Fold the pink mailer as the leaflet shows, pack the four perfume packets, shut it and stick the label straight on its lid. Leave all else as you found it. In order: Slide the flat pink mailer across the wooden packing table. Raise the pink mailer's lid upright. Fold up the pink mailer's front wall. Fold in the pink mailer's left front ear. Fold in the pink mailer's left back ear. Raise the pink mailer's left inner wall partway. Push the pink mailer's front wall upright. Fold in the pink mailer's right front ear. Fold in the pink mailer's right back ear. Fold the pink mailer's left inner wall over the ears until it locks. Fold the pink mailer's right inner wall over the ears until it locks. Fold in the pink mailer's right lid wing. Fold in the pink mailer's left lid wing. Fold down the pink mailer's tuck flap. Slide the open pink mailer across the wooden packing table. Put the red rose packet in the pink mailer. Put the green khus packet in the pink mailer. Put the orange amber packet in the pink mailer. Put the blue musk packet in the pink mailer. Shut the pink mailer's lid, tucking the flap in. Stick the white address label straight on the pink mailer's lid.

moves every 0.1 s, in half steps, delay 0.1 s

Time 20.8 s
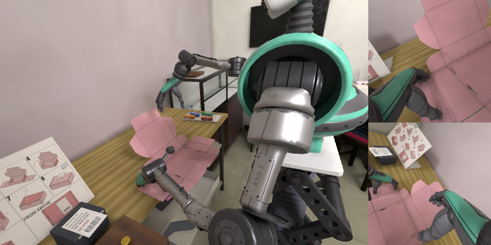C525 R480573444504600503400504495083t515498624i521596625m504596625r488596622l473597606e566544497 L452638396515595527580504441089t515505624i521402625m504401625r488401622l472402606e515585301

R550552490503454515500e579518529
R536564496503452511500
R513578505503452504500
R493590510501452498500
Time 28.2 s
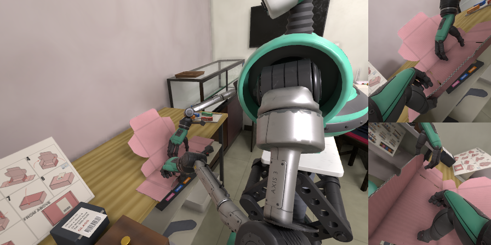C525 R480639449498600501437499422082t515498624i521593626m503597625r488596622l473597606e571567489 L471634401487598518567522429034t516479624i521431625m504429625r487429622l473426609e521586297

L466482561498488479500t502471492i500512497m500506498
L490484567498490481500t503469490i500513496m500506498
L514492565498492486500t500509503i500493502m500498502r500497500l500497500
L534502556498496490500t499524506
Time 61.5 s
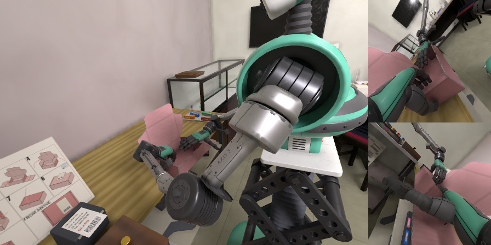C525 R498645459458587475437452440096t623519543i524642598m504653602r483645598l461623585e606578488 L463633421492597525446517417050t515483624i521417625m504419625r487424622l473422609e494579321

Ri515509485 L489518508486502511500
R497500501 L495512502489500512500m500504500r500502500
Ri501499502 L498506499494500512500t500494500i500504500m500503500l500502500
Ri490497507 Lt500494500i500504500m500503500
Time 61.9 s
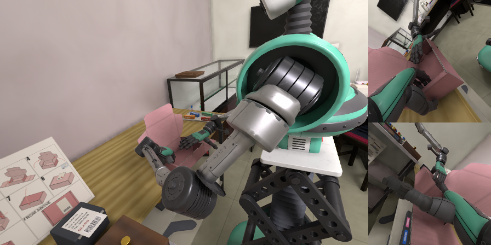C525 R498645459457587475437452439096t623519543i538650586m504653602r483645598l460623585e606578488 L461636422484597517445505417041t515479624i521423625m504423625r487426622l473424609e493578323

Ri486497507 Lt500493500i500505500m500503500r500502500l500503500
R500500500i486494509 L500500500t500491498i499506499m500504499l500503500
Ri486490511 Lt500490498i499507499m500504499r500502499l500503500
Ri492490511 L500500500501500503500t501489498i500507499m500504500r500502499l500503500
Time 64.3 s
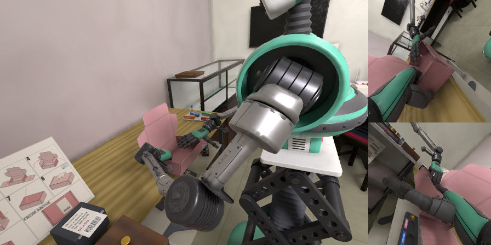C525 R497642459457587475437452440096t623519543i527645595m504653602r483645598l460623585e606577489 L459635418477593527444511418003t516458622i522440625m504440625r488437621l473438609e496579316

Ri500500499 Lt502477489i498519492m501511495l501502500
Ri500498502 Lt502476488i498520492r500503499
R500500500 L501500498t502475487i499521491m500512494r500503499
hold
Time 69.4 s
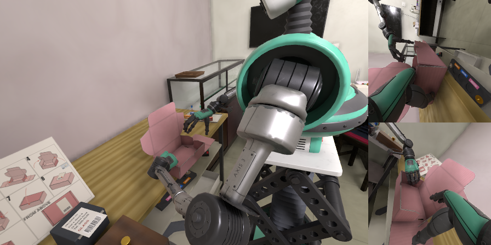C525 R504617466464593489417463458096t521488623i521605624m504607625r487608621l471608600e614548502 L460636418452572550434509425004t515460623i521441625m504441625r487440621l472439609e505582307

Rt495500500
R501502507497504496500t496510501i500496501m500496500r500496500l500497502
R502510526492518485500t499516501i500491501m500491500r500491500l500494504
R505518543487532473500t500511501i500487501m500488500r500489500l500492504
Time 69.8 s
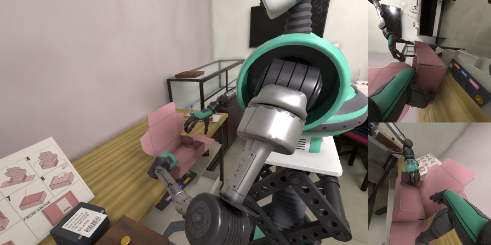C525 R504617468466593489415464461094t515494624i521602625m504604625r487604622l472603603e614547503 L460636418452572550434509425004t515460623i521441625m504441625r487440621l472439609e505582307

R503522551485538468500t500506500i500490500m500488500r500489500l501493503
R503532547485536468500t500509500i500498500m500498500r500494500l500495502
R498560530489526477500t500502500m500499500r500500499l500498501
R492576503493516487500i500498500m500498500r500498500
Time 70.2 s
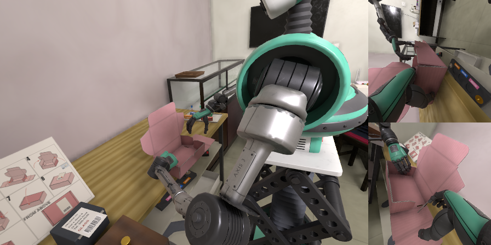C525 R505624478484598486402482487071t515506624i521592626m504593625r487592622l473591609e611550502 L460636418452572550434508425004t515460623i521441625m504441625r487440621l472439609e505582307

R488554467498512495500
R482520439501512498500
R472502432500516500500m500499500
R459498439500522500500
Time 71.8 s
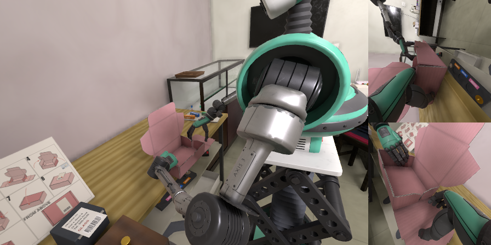C525 R505634475487598485401486495071t515504624i521589626m504590625r487590622l473591608e610556501 L459636418452572550434509425004t516460623i521441625m504441625r487440621l472440609e505582307

hold
hold
R523498494509498509500t500506500i500496500m500495500r500495500l500495501 L500498500t501492497i499504498m500502499
R548498486519496521500i500491500r500490500 L500496500t500499500i500500501m500501500r500501500
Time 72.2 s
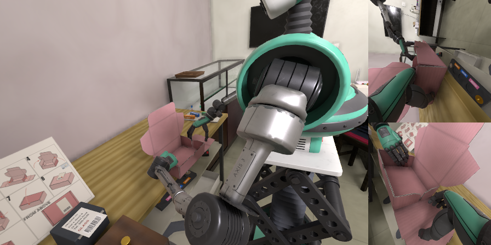C525 R505633475486598486401485495070t515504624i521589626m504590625r487590622l473591609e612555500 L459636418452572550434509425005t516460623i521441625m504441625r487440621l472440609e505582307

R558496483521496524500t500505500i500496500m500495500r500495500l500495500 Lt500501500i500499500m500499500r500499500l500499500
R557496482519496523500t500505500i500496500m500495500r500496500l500496500 L501494498t500501500i500499500m500498500r500498500l500498500
R553496484520496522500m500499500e564498476 L500494500t500501499i500498499m500498499r500497500l500497500
R550498485519496521500t501516499i499491499m500496500e557498475 L500494500t500502500i500497500m500497500r500497500l500497500
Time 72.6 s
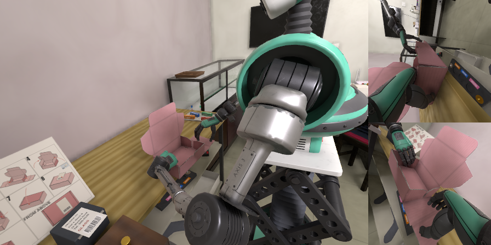C525 R516632472470595500405470488056t515511624i521582626m504583625r487582622l473584609e627555496 L459635418452572550434509425009t515463623i521439625m504439625r487439621l472438609e505582306

R539498491514498516500t500502500i500498500m500499500e545498478 Lt500511500i500491500m500492500r500491500l500491500
R521500495i500501500m500498500e522500487 Lt500517501i500487500m500487500r500488501l500488500
Rt499494500e506500496 Lt500517501i500487500m500487500r500487501l500487500
Ll500491500
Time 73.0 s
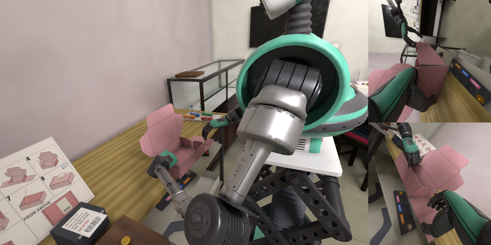C525 R522632471461592507409462484050t515515624i521579626m504581625r487581622l473583609e633555493 L459635418452572551434509425033t515476624i521428625m504428625r487428622l473427609e505582306

Lt500506500
hold
L502492501497500496500
L506464501485494486500
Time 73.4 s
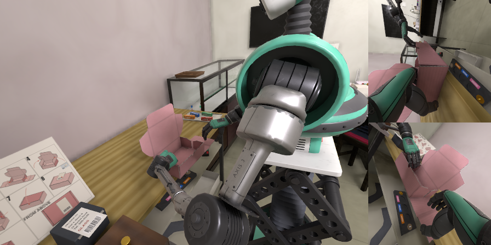C525 R522632471461592507409462484051t515514624i521580626m504580625r487581622l473583609e633555493 L459635418452572550434509425047t515484624i521422625m504423625r487422622l473420609e505582306

L508434502473486473500e456462502
L510422503468480466500
L512426506467480463500
L520446522465480462500
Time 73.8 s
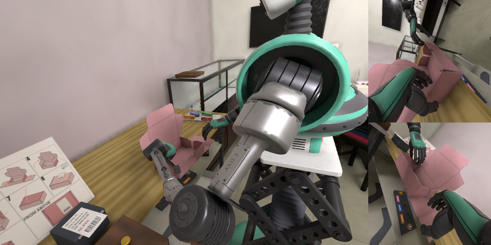C525 R522632471461592507409462484051t515514624i521580626m504580625r487581622l473583609e633555493 L462622418464588532444507417047t515484624i521422625m504422625r487422622l473420609e496575309

L528468541468482461500
L534488556469482459500
L535502558473484461500
L527536543481488472500
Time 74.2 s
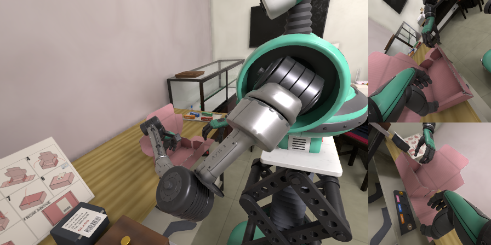C525 R522632471461592507409462484051t515514624i521580626m504580625r487581622l473583609e633555493 L469617427490599507457502410047t515484624i521422625m504422625r487422622l473420609e490576327

R500500500502500501500 L515572523489494486500
R500502500 L505590507
R499506502505500503500 L502588501
R499514506509502509500 L501568498
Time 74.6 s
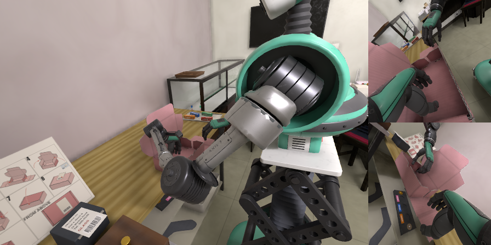C525 R522632471461592508409462484051t515514624i521580626m504580625r487581622l473583609e633556492 L472632431500600499460499408047t515484624i521422625m504422625r487422622l473420609e493580334

R502522510511504510500 L503548499500500500500
R503518508508504506500 L502524501
R500506504
Lt500499501m500498501
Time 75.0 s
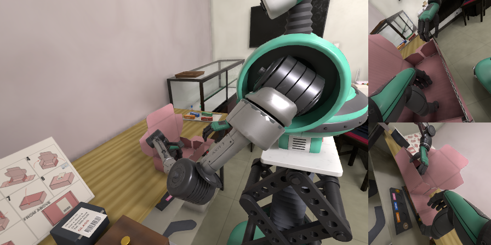C525 R522635472455588514411458483051t515514624i521580626m504580625r487581622l473583609e637562487 L472638431500600500461500408046t515485624i521424625m504424625r487422622l473420609e494581335

R497500501500500500500
Li499497501m500497501
hold
hold
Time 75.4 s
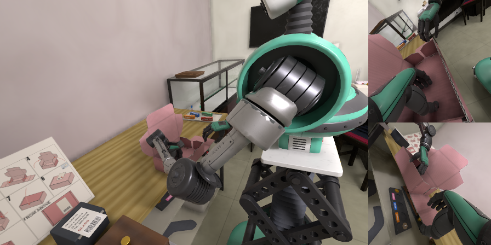C525 R522635473455588514411458483051t515514624i521580626m504580625r487581622l473583609e637562487 L472638431500600500460500408046t515485625i521424625m504424625r487422622l473420609e494581335

Lt500498500i500496501m500497501
R496502503
R495502504 Li500495501m500497501
hold
Lm500497501
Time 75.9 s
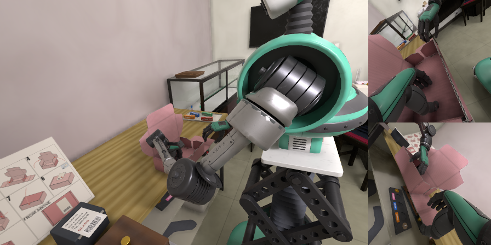C525 R522635473455588514411458483051t515514624i521580626m504580625r487581622l473583609e637563487 L472638431500600500460500408046t515484625i521424626m504423625r487422622l473420609e494581335

Li499494500
Lm500496501
R497510501500500504500
R497528501501500512500 Li500495500
R498544504499500515500
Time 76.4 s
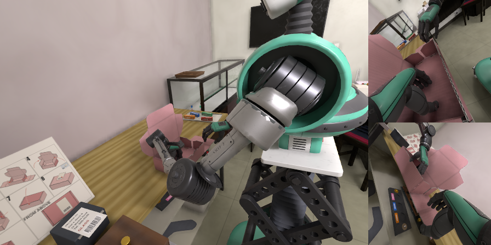C525 R521638473452586514413454483051t515514624i521580626m504580625r487581622l473583609e639569480 L472638431500600500460500408047t515484625i520422625m504423625r487422622l473420609e494581335

R485532517499500511500
R461506527 Lt499498499
R455472522500498496500
R471450508500498487500 Li501498500
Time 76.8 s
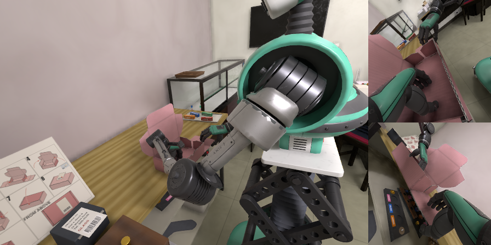C525 R515639476448585513415451482052t515513624i521580626m504580625r487581622l473583609e636574478 L472638431500600500461500408048t515484624i520420625m504422625r487422622l473420609e494581335

R486440502503500481500 Lt499499500
R485436494502500479500e452406581 Li501499500
R477430484500498478500e458434551 Li500500501
R467430467500498478500 Lt499500501
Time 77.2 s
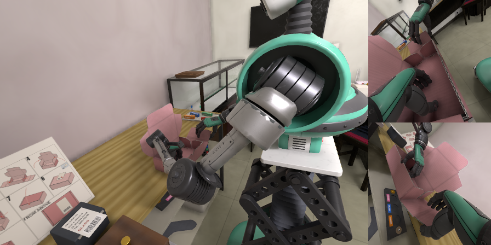C525 R512626475461591515408464482053t516512624i521580626m504580625r487581622l473583609e625555497 L472638432500600501461500408047t515483624i521419625m504422625r487422622l473420609e494581335

R461436458500498478500t499503501 Lt499501501i500501501
R454446445498498479500 Li501502500
R450458436498498479500 Lt500502500
R446470430498496481500t499504500 Li501502500m500498501
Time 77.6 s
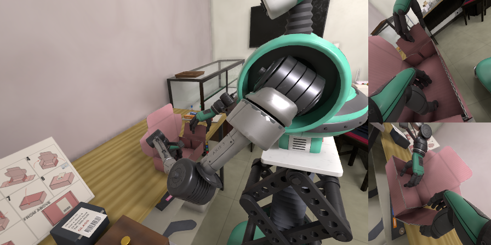C525 R505615464477596515404479482053t515512625i521580626m504580625r487581622l473583609e613556500 L472638432500600500461500408047t514483624i521420626m504422625r487422622l473420609e494581335

R448482431500496487500 Li501502500
R465492455500500491500 Li501502500
R484496483t501503499 Li500503500
Rt503502500i500499500r500498500l499501500 Lt500502501i500503500
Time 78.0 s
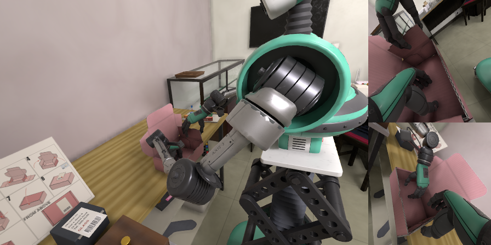C525 R498613455484598515403487480054t512511625i521580626m504580625r487581622l474583609e601564498 L472638432500600501461500408047t515484624i521421626m504422625r487422622l473420609e494581335

R498498499499500502500t504509499i500496499m500498499r500493500
Rt504515498i500492499m500496499l499500500 Li500503500
Rt504516498
Rt503512499i500496500m500496500 Lt501502500
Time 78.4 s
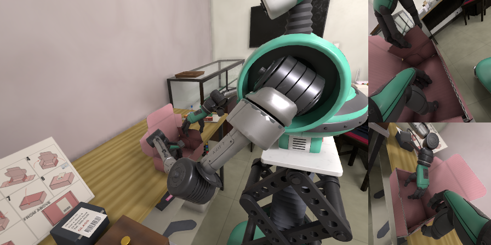C525 R498613454483597515403486480043t513517624i521573625m504577624r487575622l473585609e601564498 L472638432499600500461500408047t514484625i521421626m504422625r487422622l473420609e494581335

Rt503506500r500498499
R496502503t503505500 Li500504499
R512508529499500506500t503501501i500504501m500503501r500502500l500502500
R533518566499498515500t502489502i500515502m500514502r500510501l500507499
R544522585494488515500t501478501i500522501m500522501r500516502l499513496 Li500499500
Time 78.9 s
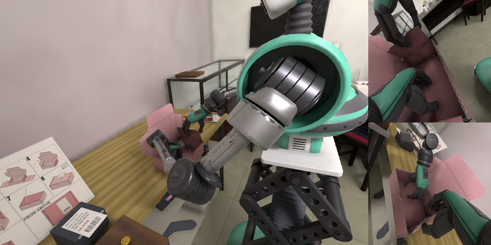C525 R500613458480597515404483479043t514518624i521575626m504577625r488576622l473587609e609559499 L472638432500600500461500408045t514483624i521425625m504422625r487422622l473420609e494581335

R542516584489474512500t501478499i500522499m500520499r500520500l500510497 Li500498500
R527502566489472508500t501483498m500512499r500516499 Lt502503500
R511494544491478504500t500494499l500503499 L499518493
R506494528493482501500t500499500 Li500499501
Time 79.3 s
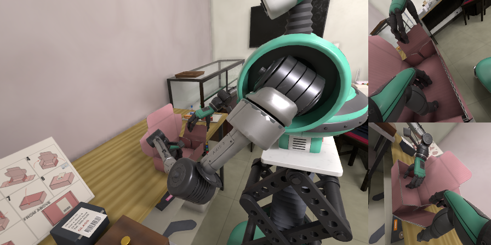C525 R507615473470595504410474465092t515492624i521599625m504600625r487599622l473598605e618546502 L472638432499600500461500408046t515484624i521423625m504422625r487422622l473420609e494581335

R504496522493484501500t500502500 Lt502503501
R503498524493486501500
R505498525494484499500t500501500
R509494531491476500500 Li500499500m500498501
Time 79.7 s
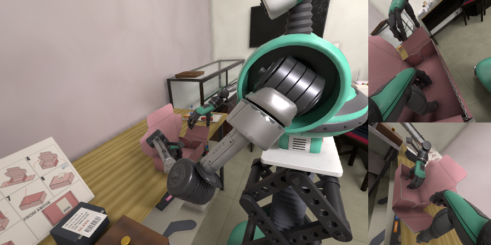C525 R508614478470595496415471457091t515493624i521600625m504600625r487600622l472600605e618543503 L472638432499600501460500408046t515483624i521423625m504422625r487422622l473420609e494581335

R509492536487468503500
R511492544485464503500
R521498560487464500500
R532510575493472496500 Lt502504500i500498500
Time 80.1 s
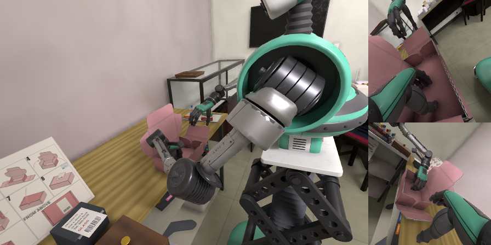C525 R511613486471594480427465441091t515494624i521600625m504600625r487600622l472600605e616546502 L472638432499600500460500408046t515483624i521423625m504422625r487422622l473420609e494581335

R543530574503490490500
R539552556508502488500e497500501 Lm500498501
R517574524e487516498 Lt502504501
R496572498502502496500
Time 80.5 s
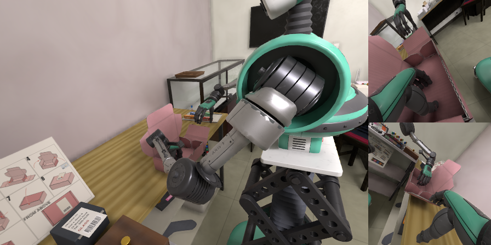C525 R519621500478595480430470436091t515494624i521600625m504600625r487600622l472600605e614549502 L472638432499600500460500408047t515484624i521423625m504422625r487422622l473420609e494581335

R493544492 Lm500499502
hold
R498500499 Li499498500
Lt501504500i499500500
